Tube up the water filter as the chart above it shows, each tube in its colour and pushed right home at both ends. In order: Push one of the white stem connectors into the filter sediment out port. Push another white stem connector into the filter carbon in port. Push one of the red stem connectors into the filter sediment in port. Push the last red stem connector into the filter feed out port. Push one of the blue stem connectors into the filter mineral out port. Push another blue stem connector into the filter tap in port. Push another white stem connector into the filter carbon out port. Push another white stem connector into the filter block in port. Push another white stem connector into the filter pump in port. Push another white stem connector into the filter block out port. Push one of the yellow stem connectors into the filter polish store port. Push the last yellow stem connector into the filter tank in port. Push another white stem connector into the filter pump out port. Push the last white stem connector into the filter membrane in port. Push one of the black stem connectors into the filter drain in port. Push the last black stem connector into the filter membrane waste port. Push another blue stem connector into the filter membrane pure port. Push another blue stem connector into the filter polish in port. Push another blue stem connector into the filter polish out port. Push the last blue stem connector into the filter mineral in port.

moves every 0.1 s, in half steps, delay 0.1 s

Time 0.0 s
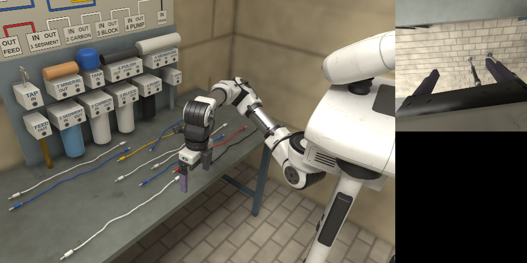C534 R501658418500600500555500584110e539621497

hold
R500496500
R500484500e500484500
R500470500e500468500
R500456500e500458500
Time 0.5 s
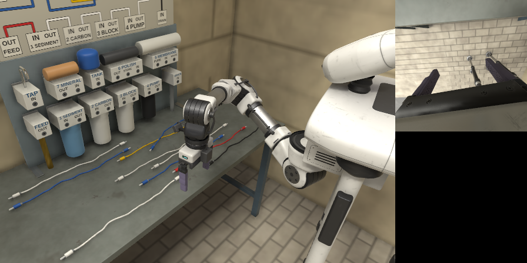C534 R501656418500600500555500584110e539619497

R500448500e500454498
R500448500e500454498
R500454500e500456500
R500456500e500456500
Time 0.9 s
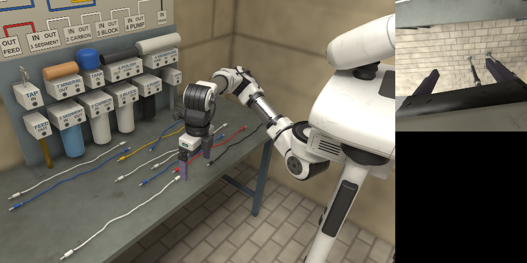C534 R501645418500600501555500584110e539610497

R500458500e500456500
R500458500e500456500
R500458500e500456500
R500458500e500458500
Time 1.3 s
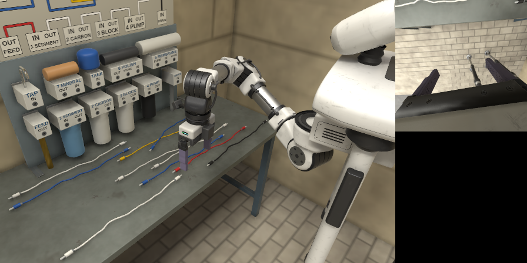C534 R501636418500600501555500584110e539601497

R500460500e500460500
R500468500e500462502
R500482500e500472502
Re500490502
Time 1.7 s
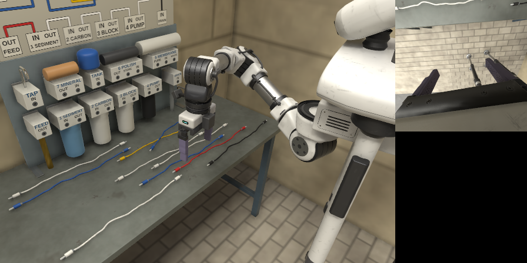C534 R501628418500600500555500584110e539592497

R500500500
hold
hold
hold
hold
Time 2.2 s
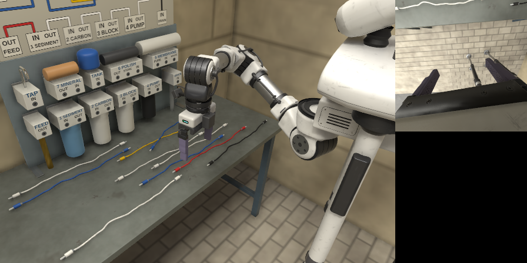C534 R502628418500600500555500584110e539591497

R502502496498500498500
R508506490494502494500
R516510485488504492500e504506506
R523512479482504487500e510506510
